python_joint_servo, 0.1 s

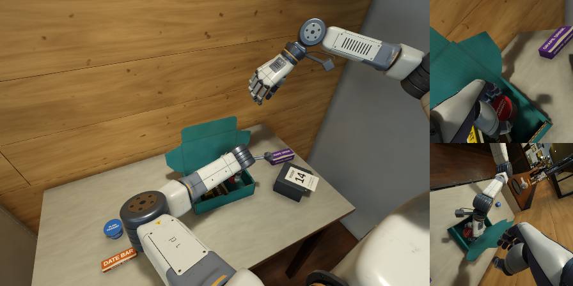R joints 106 40 -90 83 120 -69 -63, 603 -125 379, 31 -1 -95, -15 99 -6, 25, tips 15 27 124, 21 67 125, 4 67 125, -13 68 122, -27 69 110. L joints 68 20 -90 91 36 -64 65, 581 -22 75, 0 0 -100, -95 30 0, 49, tips 15 -15 124, 21 -79 125, 4 -79 125, -13 -73 121, -27 -75 109. Torso joints 754. Base. Camera 100 296 743, 68 -32 -66, -43 -90 0
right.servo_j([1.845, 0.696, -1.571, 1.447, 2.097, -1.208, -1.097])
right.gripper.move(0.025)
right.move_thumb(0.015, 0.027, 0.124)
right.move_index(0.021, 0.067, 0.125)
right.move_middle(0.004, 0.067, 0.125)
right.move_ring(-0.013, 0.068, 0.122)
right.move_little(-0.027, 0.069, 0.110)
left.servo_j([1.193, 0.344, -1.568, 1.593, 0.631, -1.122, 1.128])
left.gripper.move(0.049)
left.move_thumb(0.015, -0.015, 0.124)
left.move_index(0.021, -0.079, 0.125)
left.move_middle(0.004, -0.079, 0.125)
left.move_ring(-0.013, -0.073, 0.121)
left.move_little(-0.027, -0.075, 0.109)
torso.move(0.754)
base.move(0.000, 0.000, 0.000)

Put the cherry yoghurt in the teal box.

right.servo_j([1.846, 0.697, -1.571, 1.449, 2.097, -1.208, -1.096])
right.move_ring(-0.013, 0.067, 0.122)
left.servo_j([1.167, 0.332, -1.599, 1.554, 0.595, -1.076, 1.149])
left.gripper.move(0.034)
left.move_thumb(0.015, -0.023, 0.123)
left.move_index(0.020, -0.073, 0.124)
left.move_middle(0.004, -0.076, 0.124)
left.move_little(-0.027, -0.076, 0.109)
